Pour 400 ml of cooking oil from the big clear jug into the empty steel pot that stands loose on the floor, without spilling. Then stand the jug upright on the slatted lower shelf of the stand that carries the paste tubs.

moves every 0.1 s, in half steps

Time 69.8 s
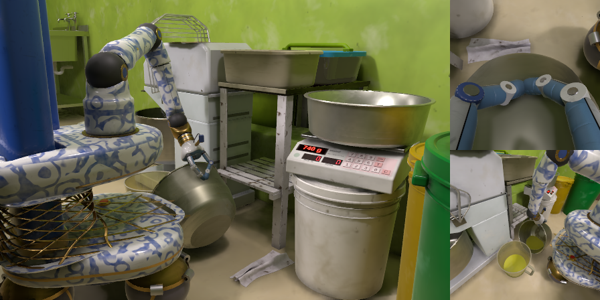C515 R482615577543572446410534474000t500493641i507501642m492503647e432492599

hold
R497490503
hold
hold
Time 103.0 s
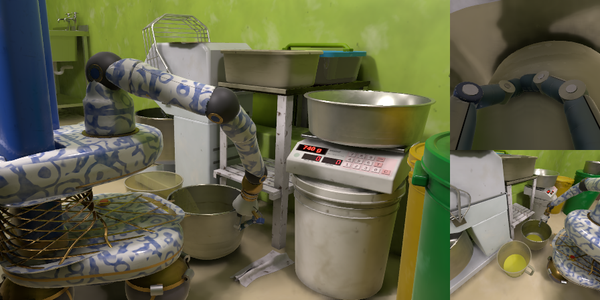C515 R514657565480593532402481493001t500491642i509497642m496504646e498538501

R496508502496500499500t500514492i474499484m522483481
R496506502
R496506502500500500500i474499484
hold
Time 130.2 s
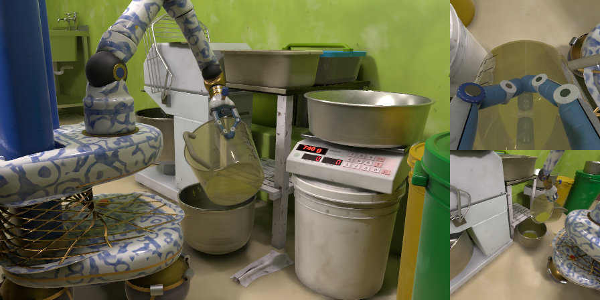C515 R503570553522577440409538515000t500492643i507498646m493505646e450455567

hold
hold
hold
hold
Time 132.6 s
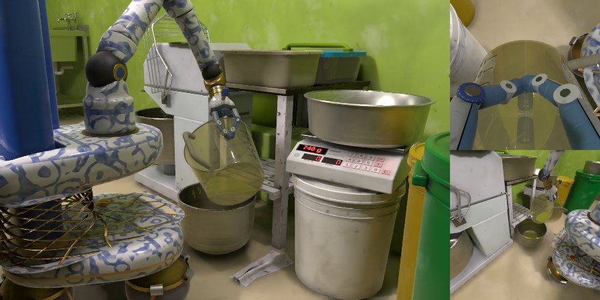C515 R503570553522577440409538515000t500492643i507498646m493505646e450455567

hold
hold
hold
hold
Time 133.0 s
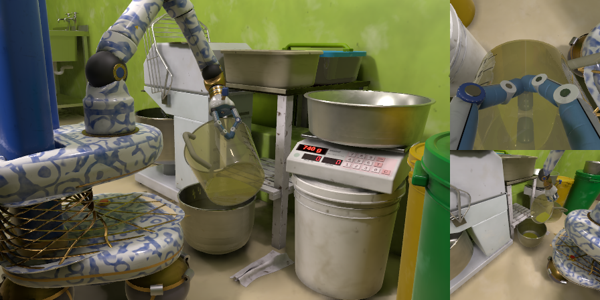C515 R503570553522577440409538515000t500492643i507498646m493505646e450455567

hold
hold
hold
hold
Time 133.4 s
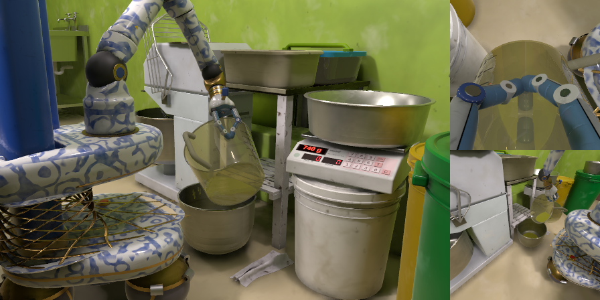C515 R503570553522577440409538515000t500492643i507498646m493505646e450455567

hold
hold
hold
hold
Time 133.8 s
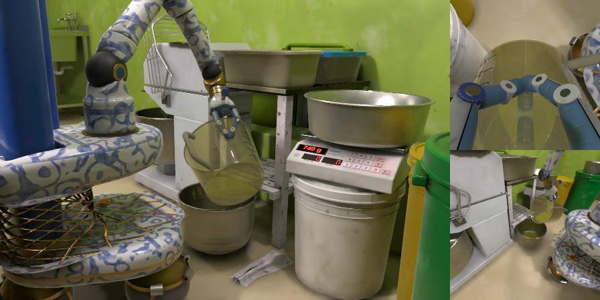C515 R503570553523577440409538515000t500492643i507498646m493505646e450455567

hold
R500496500499500499500
hold
R499496501496500499500
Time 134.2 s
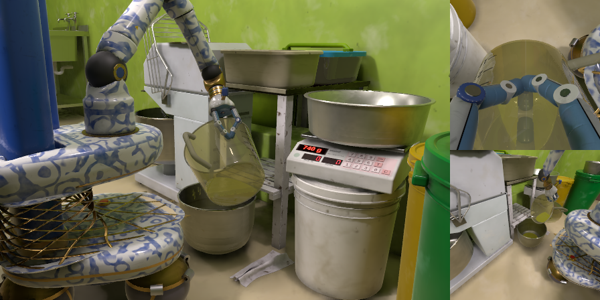C515 R503570553523576440409539514000t500492643i507498646m493505646e449455567

R499496501494500497500
R499496501494500497500
R500496503494498497500
R501496501494498497500
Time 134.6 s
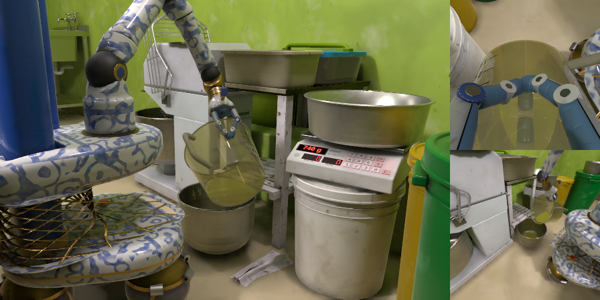C515 R503570553525573436409541512000t500492643i507499646m493505646e449457570

R500498500494500497500
R499498501494500497500
R499496501494500497500
R499496501
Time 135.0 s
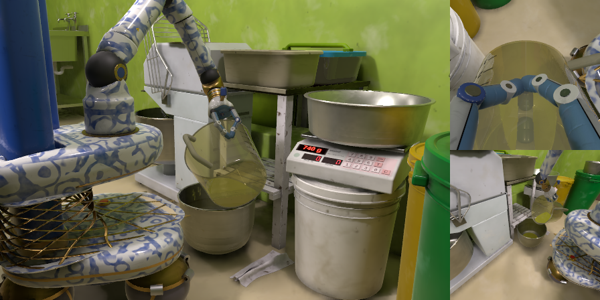C515 R503570553526569433410543510000t500492643i507499646m493505646e449459572

hold
R499496501500500500500
hold
hold
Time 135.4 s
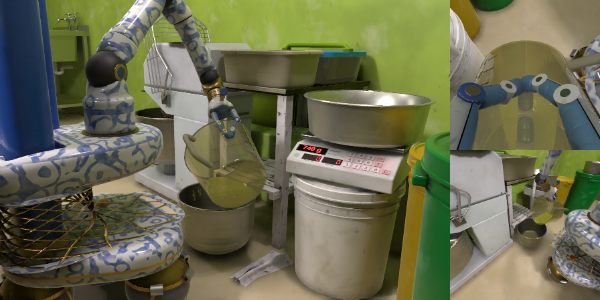C515 R503570553526569432410543509000t500492643i507499646m493505646e448459573

hold
hold
hold
R500496500504500501500
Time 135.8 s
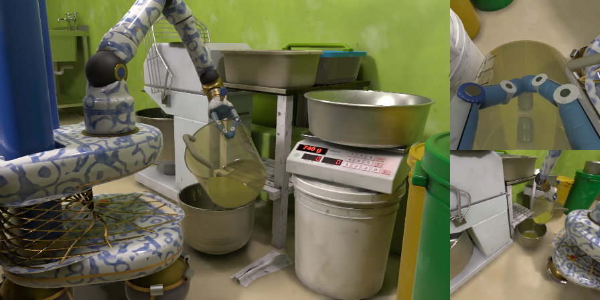C515 R503570553526569432410543509000t500492643i507499646m493505646e448459573

R500496500510500504500
R500494500516500507500
R500492500523500508500
R500492494529502510500
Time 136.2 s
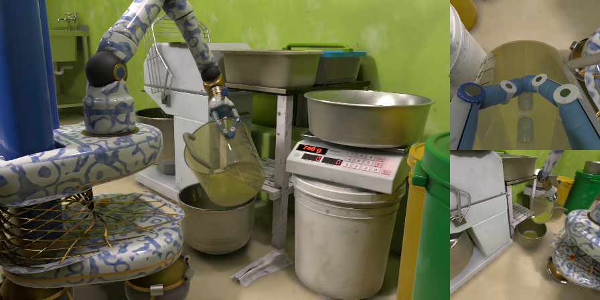C515 R503570553523576439409539513000t500492643i507498646m493505646e449455568

R500492494530502512500
R500490494532502513500
R501486493533504512500
R500484492534504513500
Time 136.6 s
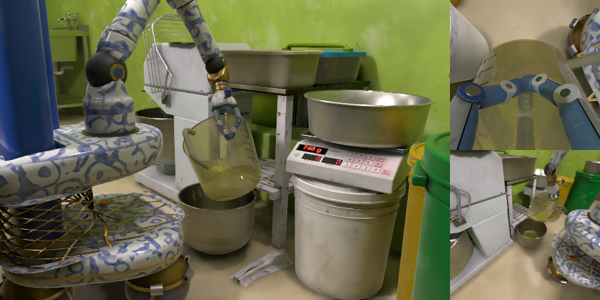C515 R503570552516589457406528522000t500492643i507498646m493505646e451448556

R498486496534506513500
R499490499534508513500
R500496503534508510500
R503502508534508510500
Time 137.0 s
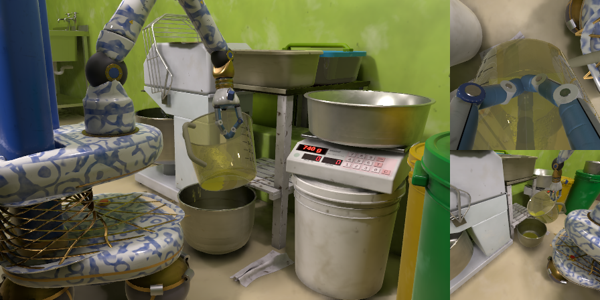C515 R503569552507597477406514531000t500492643i507498646m493505646e453444544

R503510511534510510500
R505516515533512509500
R505520518531512508500
R506520522529510508500
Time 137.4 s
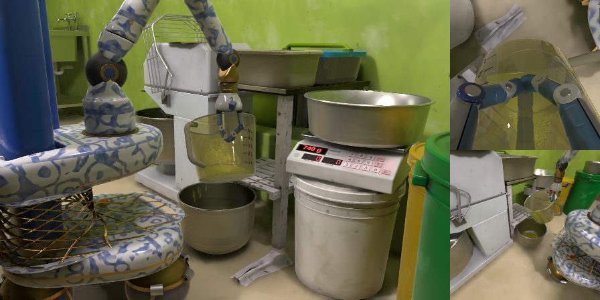C515 R504573556501600497408502540000t500491643i507498646m493505646e459445537

R508518521527510506500
R506514520521510504500
R505508513516508504500
R503502508
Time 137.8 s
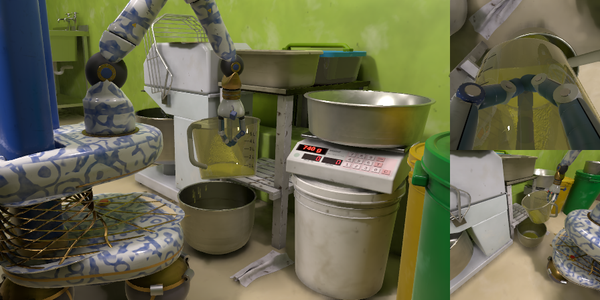C515 R505577559499600509411495545000t500491643i507498646m493505646e464448534

hold
R499496501507500501500
hold
R500496500508500500500
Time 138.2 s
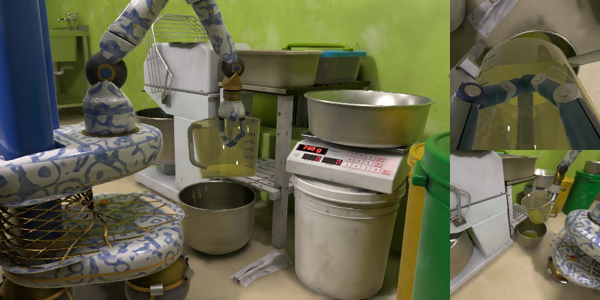C515 R505577560498599510411494546000t500491643i507498646m493505646e465448533

hold
R500494500507500501500
R499494501
hold
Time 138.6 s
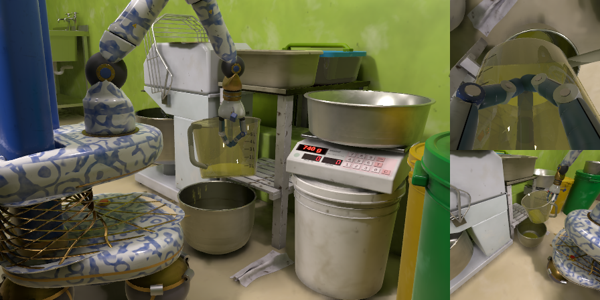C515 R505577560498599511411493546000t500491643i507498646m493505646e465448532

hold
hold
R504500507509502503500
R508506515514506502500
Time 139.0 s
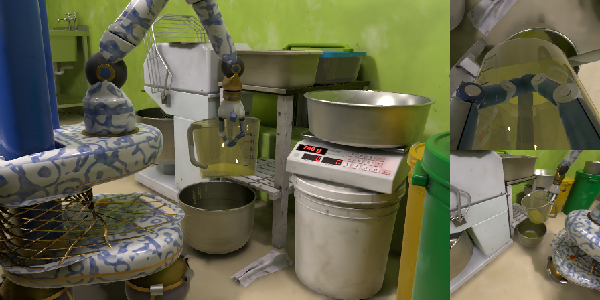C515 R505578560498599512411493546000t500491643i507498646m493505646e465448532

R514514529519508504500
R520518540521512504500
R527520550521514504500
R530518553520516502500
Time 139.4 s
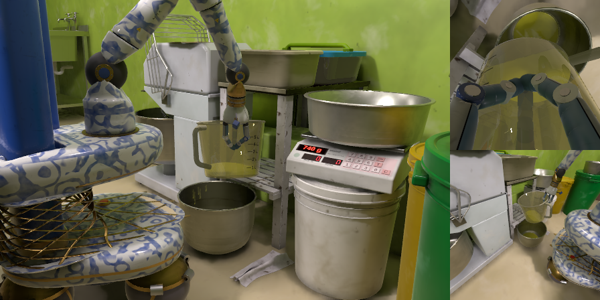C515 R509582568497598522415486551001t500491643i507497646m493504646e472453531

R531512554517516502500
R531504551513516501500
R530500547510516501500
R527498542508514500500
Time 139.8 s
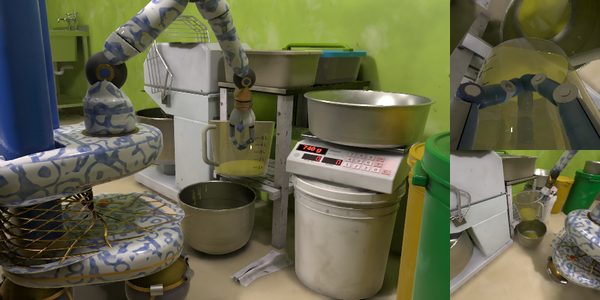C515 R516585579499596527422482560001t500491643i507497646m493504646e477459535

R525498537507514498500
R524498536507514498500
R522502535510514498500
R519504535513512498500
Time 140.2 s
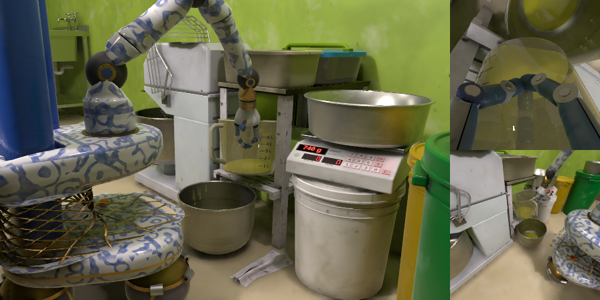C515 R521586587502596529428482567001t500491643i507497646m493504646e478462540

R517510538517514497500
R518514539518514495500
R521520542521518495500
R521522547521520495500
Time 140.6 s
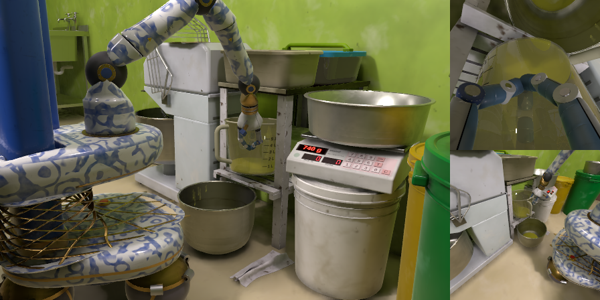C515 R525590595508593536435477572001t500491643i508497646m493504646e483467541

R521524550520522494500
R520524552517522494500
R518522548514522497500
R515518539510518498500
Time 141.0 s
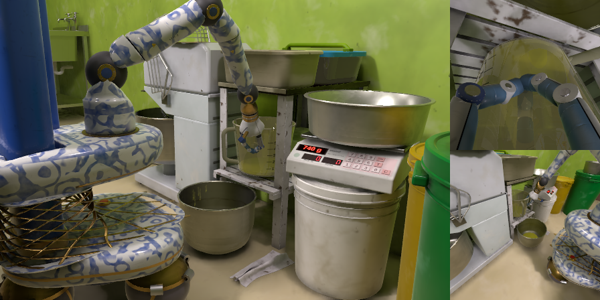C515 R530596606516590542446472580001t500491643i507497646m493504646e486474544

R511514527506512497500
R505510515504508498500
R502508504501504499500
R501506499501502499500
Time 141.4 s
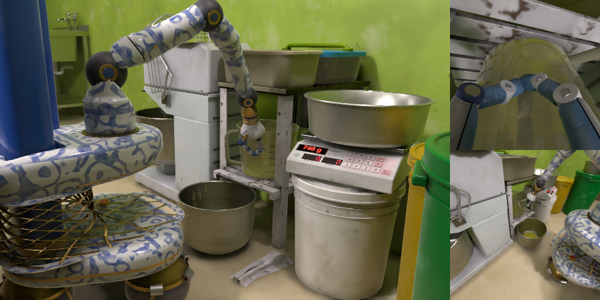C515 R531599609518590540452473583001t500491643i508497646m493504646e486477550

R500504500501500499500
R499504499
hold
hold
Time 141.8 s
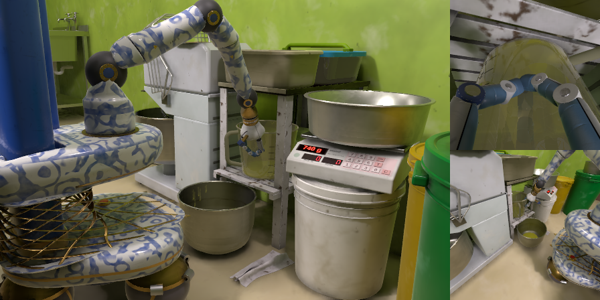C515 R531600609519590539452473583000t500491643i507497646m493504646e486478550

R500504500497500500500t500508496i484494490m514492491
Rt500500501i499500500m501500500
Rt500499500i501500500m499500500
Rt500498500i501500500m498500500
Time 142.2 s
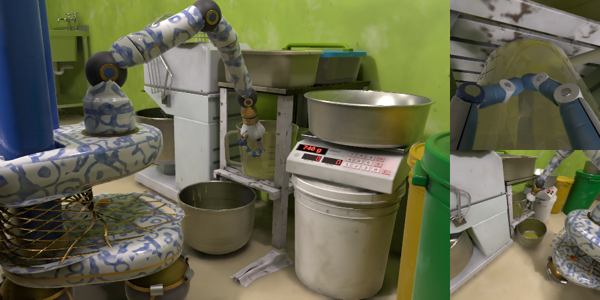C515 R531600609518591538452475584003t500490644i509498647m492506647e485478552

Rt500498499i501500499m498500499
Rt500498499i502501499m498501499
Rt500490501i509508499m490506499
Rt500483502i514513500m483510499
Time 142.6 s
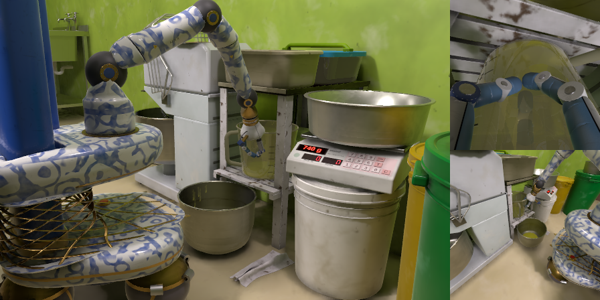C515 R531600609518591538452475584010t500486644i512500646m489507646e485478552

R500498500t500479503i517515501m476513499
R500496500t500479502i517514501m474514498
Rt500481501i516512500m480511499
R500496500t500489500m493504501
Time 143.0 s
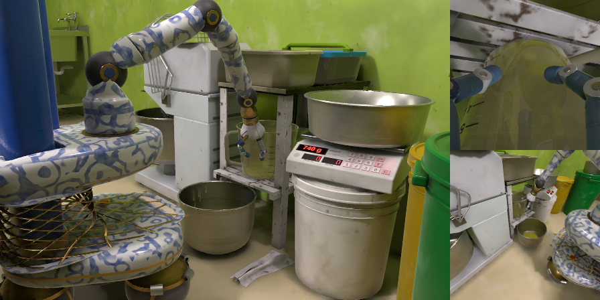C515 R531600609518591538452474584064t500459647i531517647m461522644e485478552

R499494499501500499500t500497500i506504500m501500502
R499490499t500502500m504498502
R498482496503500497500t500502500
R496474493505500494500
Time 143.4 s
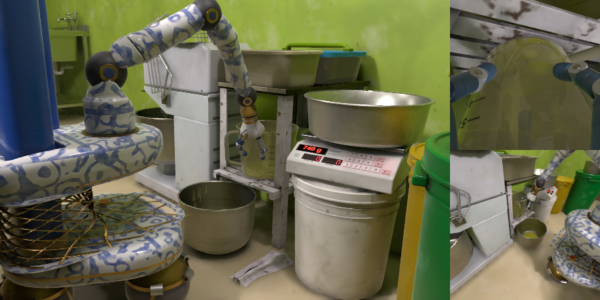C515 R531598609520590539451474584070t500457647i537521647m462522647e485476550

R494464489507500493500
R494454489507500493500
R491446486508500491500
R490440482508500491500
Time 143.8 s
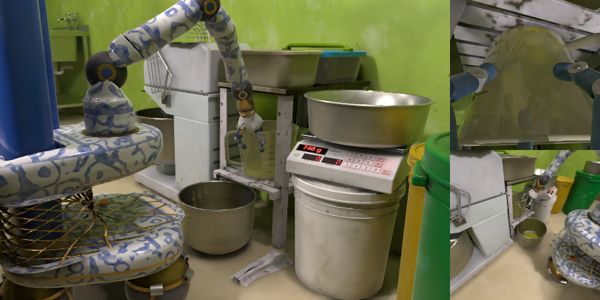C515 R530589606525587543450473582070t500457647i537521647m463522647e484469542

R485436475508500491500
R481434465507498493500
R473440450505498494500
R466450437
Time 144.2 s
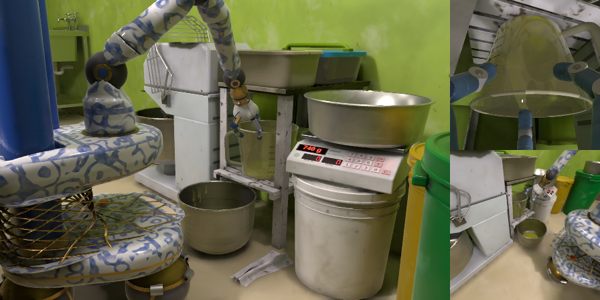C515 R526576599530583548448472581070t500457647i537521647m463522647e479460528

R458464428499500501500
R454474424496500504500
R453480428492500506500
R454480435487500507500
